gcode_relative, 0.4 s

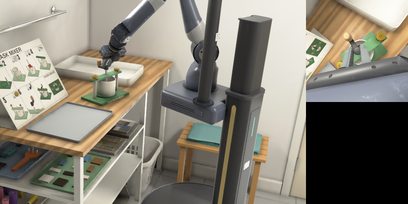R 460 215 170, 58 -15 -80, -26 -97 -1, 20. Base. Camera -926 1540 769, 59 -72 -38, -76 -65 7

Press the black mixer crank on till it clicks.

G91 G1 X-0.7 Y-0.8 Z-9.4 A0.0 B0.0 C0.0 S0.0
